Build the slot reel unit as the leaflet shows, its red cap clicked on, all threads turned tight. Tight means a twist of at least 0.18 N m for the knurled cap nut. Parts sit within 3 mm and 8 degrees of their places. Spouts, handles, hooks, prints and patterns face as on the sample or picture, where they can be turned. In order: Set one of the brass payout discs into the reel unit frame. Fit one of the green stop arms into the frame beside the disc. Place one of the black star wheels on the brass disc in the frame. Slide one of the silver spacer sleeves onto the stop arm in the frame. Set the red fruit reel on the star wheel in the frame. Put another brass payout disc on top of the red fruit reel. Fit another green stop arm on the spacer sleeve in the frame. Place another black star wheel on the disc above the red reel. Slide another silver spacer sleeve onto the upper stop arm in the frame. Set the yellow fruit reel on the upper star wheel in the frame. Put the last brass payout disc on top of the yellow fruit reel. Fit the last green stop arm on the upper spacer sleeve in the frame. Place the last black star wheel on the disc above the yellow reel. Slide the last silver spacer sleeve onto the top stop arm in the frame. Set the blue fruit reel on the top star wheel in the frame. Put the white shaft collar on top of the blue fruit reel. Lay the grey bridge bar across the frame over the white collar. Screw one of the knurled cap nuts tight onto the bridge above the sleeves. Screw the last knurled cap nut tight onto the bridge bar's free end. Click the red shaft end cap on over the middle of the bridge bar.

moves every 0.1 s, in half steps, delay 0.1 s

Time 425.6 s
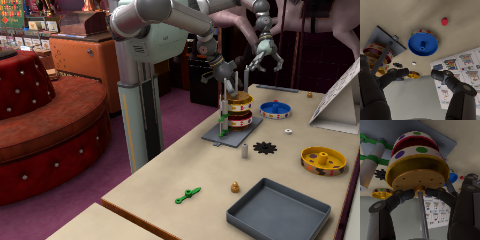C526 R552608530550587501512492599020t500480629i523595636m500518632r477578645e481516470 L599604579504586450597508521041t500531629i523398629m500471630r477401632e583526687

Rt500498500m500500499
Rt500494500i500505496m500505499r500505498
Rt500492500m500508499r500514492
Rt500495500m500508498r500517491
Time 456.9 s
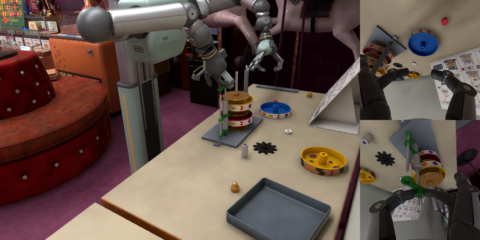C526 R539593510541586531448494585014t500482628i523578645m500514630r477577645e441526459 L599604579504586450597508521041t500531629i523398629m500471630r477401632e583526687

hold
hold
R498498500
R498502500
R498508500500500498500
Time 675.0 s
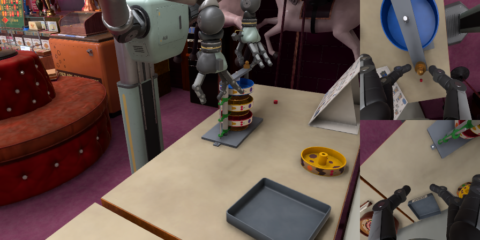C526 R523586467500600500591500542041t500470645i523602629m500529647r477598633e450496469 L566584548498600497442502581036t500528645i523400632m500474646r477400631e582494622

Lt500495500m500504500
Lt500495500m500504500
Lt500495500m500504500
Lt500495500m500504500
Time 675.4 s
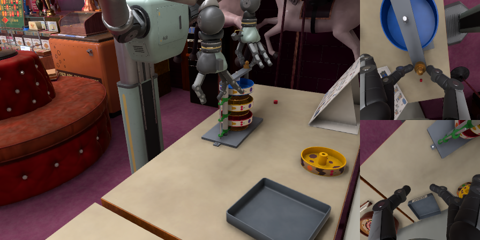C526 R523586467500600500591500542041t500470645i523602629m500529647r477598633e450496469 L566584548498600496442502581026t500522645i523402633m500478646r477400631e582494623

Lt500499500m500504500
Lm500504500
Lt500491497i500497497m500512496r500498499
Lt500479491i500499499m500528486r500501501
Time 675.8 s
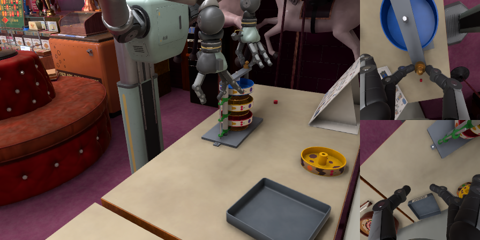C526 R523586467500600500591500542041t500470645i523602629m500529647r477598633e450496469 L566583548498600496442502581021t500520645i523402633m500482647r477400631e582494623

Lt500469483i500502502m500540474r500505504
Li500504503m500540474r500506505
Lt500470484i500505504m500541474r500506505
Li500505503r500506505
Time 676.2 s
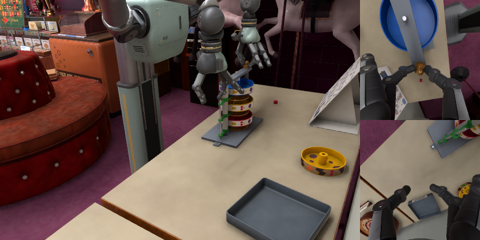C526 R523586467500600500591500542041t500470645i523602629m500529647r477598633e450496469 L566584548498600497442501581016t500518644i523406636m500483646r477404635e582494623

Li500505503r500506504
L500498502500504500500r500505503
L500498502498514500500i500506504r500504502
L500498502498522500500i500507504r500505503
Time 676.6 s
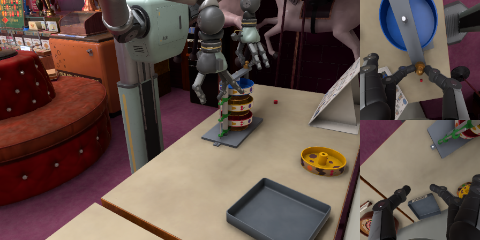C526 R523586467500600500591500542041t500470645i523602629m500529647r477598633e450496469 L566584548498600497444501583016t500518644i523411640m500484646r477411640e582494622

L500498502498526498500i500505503r500506504e494490498
L500498502500528498500r500506503
L500498502500500500500i500502501r500504502
hold
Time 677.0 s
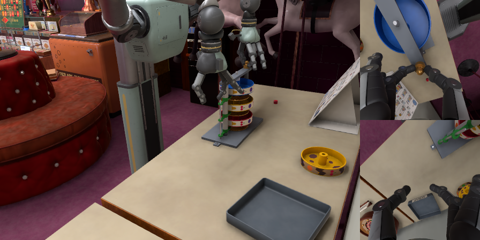C526 R522586467500600500591500542041t500470645i523602629m500529647r477598633e451495469 L566583548498600497457502590016t500518644i523417643m500483646r477417643e582493623

Lr500503501
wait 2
Lt500472486i500501500m500539476r500502501
Lt500486494m500521491r500501500
L498498502t500501500i500499500m500501500r500499500
Li500499500m500499500
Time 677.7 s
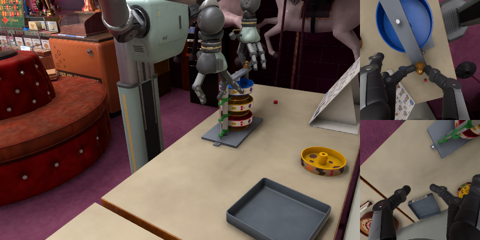C526 R523586467500600500591500542041t500470645i523602629m500529647r477598633e451495469 L566583548498600496453502588017t500518644i523419644m500483646r477422645e582493623

hold
Lt500500499
L500496504m500499500
L500486504t500504500i500498498m500495500r500498498
L500472504t500510500i500490493m500490500r500488493
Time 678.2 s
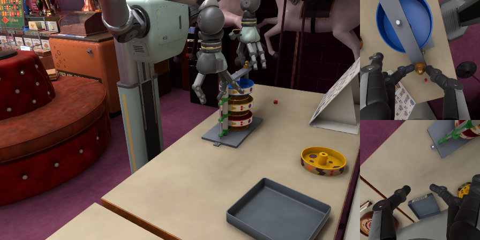C526 R523586466500600500591500542041t500470645i523602629m500529647r477598633e451495469 L566583548498600496454502589022t500521644i523418644m500481646r477420645e582493623

L502462504500502500500i500487492r500484490
L506462504500508500500i500485490m500494500e481470508
L519482510500520500500i500489492r500488491e481468510
L535506515500534498500i500492494r500492493e493486509
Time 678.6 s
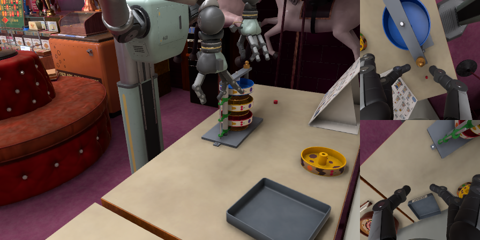C526 R523586467500600500591500542041t500470645i523602629m500529647r477598633e450495469 L567576549497600496458502591040t500529644i523404635m500472646r477406636e579488625

L553526518500548498500r500494495e505506508
L566538522500558498500e517522507
L574544524500566498500i500499499e519526508
L578548527500572498500i500498498r500499499e514520505
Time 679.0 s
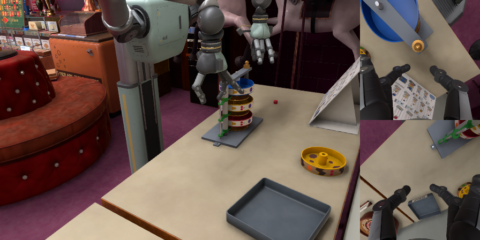C526 R523586466500600500591500542041t500470645i523602629m500529647r477598633e451495469 L580582552497600498495502600041t500530644i523399631m500471646r477398630e580488627

L578548529500574498500e510516501
L576546528498574496500e516524499
L570548530498574496500i500497497e526542504
L565554536500574496500e527550508
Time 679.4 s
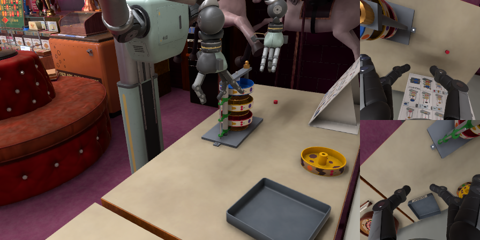C526 R523586467500600500591500542041t500470645i523602629m500529647r477598633e450495469 L596593558497600499548502588041t500530644i523400631m500471646r477398629e583493629

L555556543500574498500e525548514
L544556548498574498500e526548524
L532560555498572496500e525550536
L521564562498572496500e523550542
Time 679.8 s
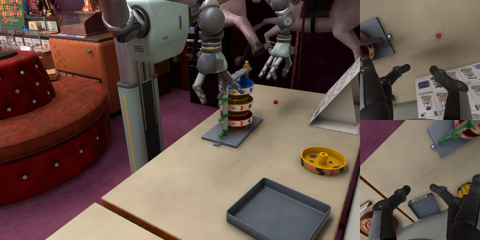C526 R523586466500600500591500542041t500470645i523602629m500529647r477598633e450495469 L608605567498600500587502549041t500530644i523399631m500471646r477398629e589503633

L513564565498572498500e520554548
L510566567498574498500e518556554
L509564561498564496500e512550547
L506558551500554498500e509546537
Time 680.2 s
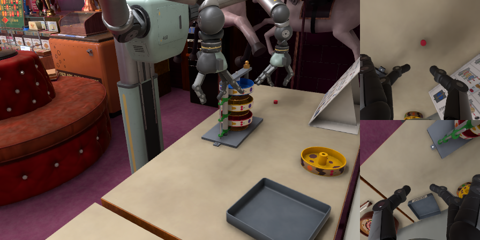C526 R523586467500600500591500542041t500470645i523602629m500529647r477598633e450495469 L611620581499600500600501497041t500530644i523399631m500471646r477398629e593515645

L503552532500536498500e507542517
L501544514500518498500e506536504
L500532504e504524494
L500520502
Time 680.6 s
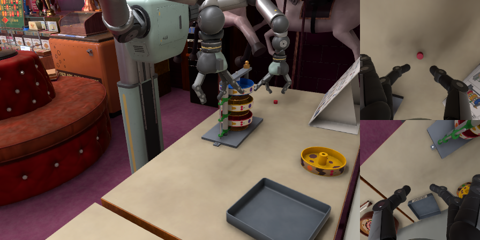C526 R523586467500600500591500542041t500470645i523602629m500529647r477598633e450496469 L612631587500600500597500474041t500530644i523399631m500471646r477398629e595523651

L498510502
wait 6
L498498500
hold
hold
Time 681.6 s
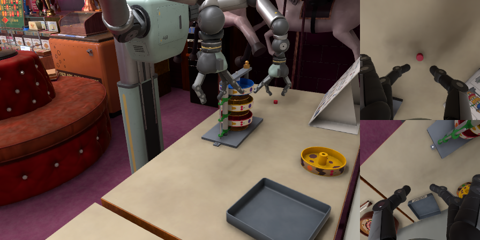C526 R523586467500600500591500542041t500470645i523602629m500529647r477598633e450495469 L612633587500600500597500474041t500530644i523399631m500471646r477398629e595525650

hold
L497512508t500498500i500498498m500503500
L497526512500498502500m500505499r500500501
L497534510t500488498i500501500m500519495r500503503
L498536506t500499501i500498498m500501501r500500501
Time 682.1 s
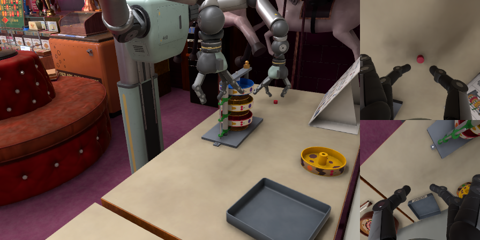C526 R523586467500600500591500542041t500470645i523602629m500529647r477598633e450495469 L612636588500600500597500475038t500530644i523400631m500473646r477397629e595527650

L500528502t500494499m500507499r500501501
L500518500t500503501i500494494m500492502r500499499
L498508502i500496496m500494501r500499499
hold
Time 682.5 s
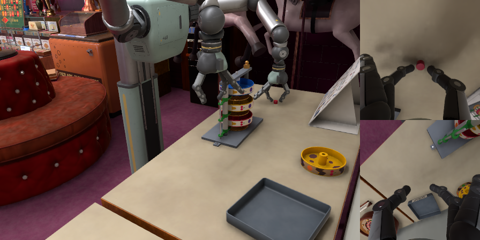C526 R523586467500600500591500542041t500470645i523602629m500529647r477598633e450495469 L612643588499600500597501475026t500525644i523401633m500481645r477399631e596530649

Li500496496
Li500496496
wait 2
L498500500i500496496
L500504500498500498500
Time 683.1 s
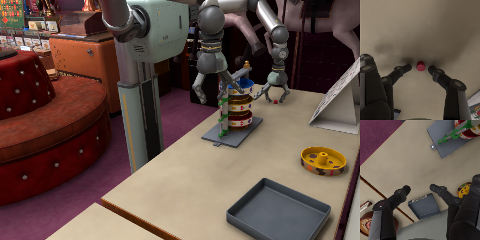C526 R523586467500600500591500542041t500470645i523602629m500529647r477598633e450495469 L612643589499600500597501475035t500527645i523402633m500474646r477399630e596530649

L500506502
L500506502
L500506500i500494494
L498498502
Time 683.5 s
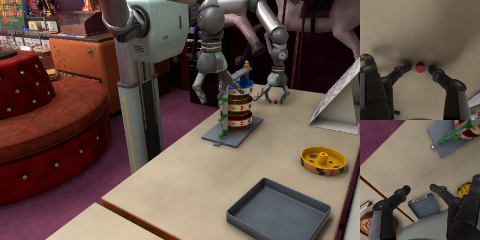C526 R523586467500600500591500542041t500470645i523602629m500529647r477598633e450495469 L612644589500600499597500475035t500527645i523402633m500474646r477399630e596531650

hold
Li500496496
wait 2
Lm500501500
Lt500499500
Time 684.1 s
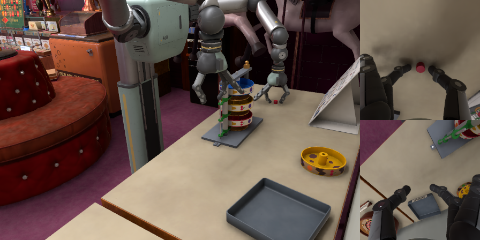C526 R523586467500600500591500542041t500470645i523602629m500529647r477598633e451495469 L612644589500600499597500475035t500527645i523402633m500474646r477399630e596531650

L500498500t500496500i500496496m500505500
L498496500
L498496500t500496500m500505500
Lt500496500m500505500
Lt500496500m500505500
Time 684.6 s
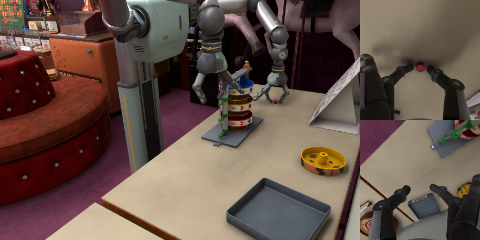C526 R523586467500600500591500542041t500470645i523602629m500529647r477598633e450495469 L612644588500600499597500475027t500523645i523402633m500479646r477399630e596531650

Lt500496500m500505500
Lt500496500m500505500
Lt500496500m500505500
Lt500496500m500505500
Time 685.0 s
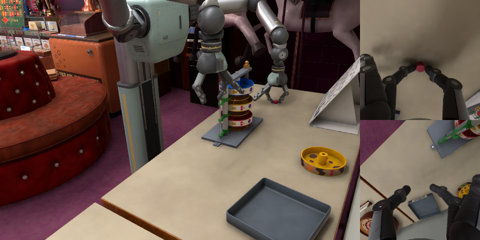C526 R523586467500600500591500542041t500470645i523602629m500529647r477598633e450495469 L612644588500600499597500475017t500519645i523402633m500484647r477399630e596531650

Lt500497499i500496496m500505498r500499499
Lt500491497i500498499m500514494r500501501
Lt500486494i500502501m500523489r500505504
Lt500484493i500505504m500524488r500507506
Lt500483493i500506505m500524488r500507506
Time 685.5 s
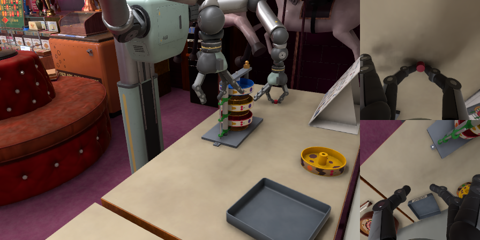C526 R523586467500600500591500542041t500470645i523602629m500529647r477598633e450495469 L612644588500600499597500475013t500518645i523402633m500487646r477401632e596531650

Li500507505r500506505
Lt500487495i500505503m500519491
Lt500495498i500499499m500508497r500499499
L498496502t500501500i500495496m500501500r500496497
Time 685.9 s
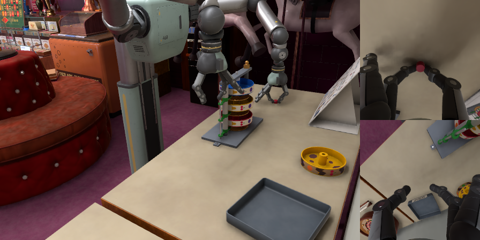C526 R523586467500600500591500542041t500470645i523602629m500529647r477598633e450495469 L612644588500600499597500475012t500517644i523410639m500487646r477408638e596531650

Lm500499500
Lt500501500i500497498
Lt500501500
L498496500t500503500m500498500
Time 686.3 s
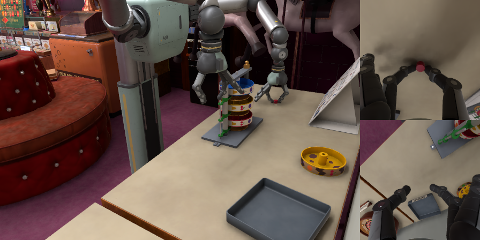C526 R523586467500600500591500542041t500470645i523602629m500529647r477598633e450495469 L612644589500600499597500475016t500519644i523405635m500485647r477405636e595531650

L498486500t500507500i500498499m500492500r500498498
L498474500t500510500i500496497m500489500r500495496
L498462502t500507500i500495496m500492500r500494495
L500454504t500503500i500496496
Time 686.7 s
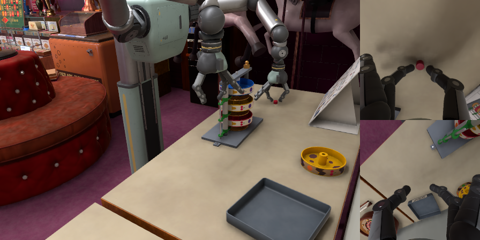C526 R523586467500600500591500542041t500470645i523602629m500529647r477598633e450495469 L612641588500600499597499475027t500524645i523402633m500479646r477403634e595530650

L500460504502500500500r500497497
L498470504i500497497
L498484502
L500494502i500496496r500497497
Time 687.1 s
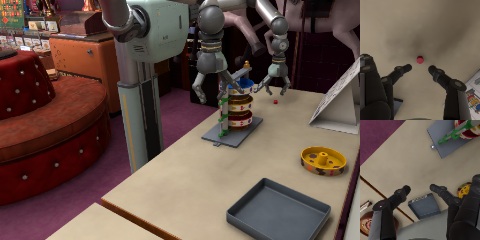C526 R523586467500600500591500542041t500470645i523602629m500529647r477598633e450495469 L612633589500600500597500475035t500527645i523402633m500475647r477400631e595526652

Lr500497498
Li500496496
Li500496496r500497497
Li500496496
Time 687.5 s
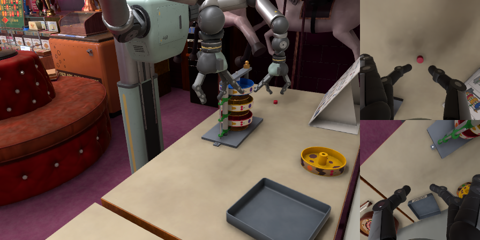C526 R523586467500600500591500542041t500470645i523602629m500529647r477598633e450495469 L612632589500600500597500475035t500527645i523402633m500475647r477399631e595525653

L498500500r500499499
L498514500
L498528502
L496538502i500496496
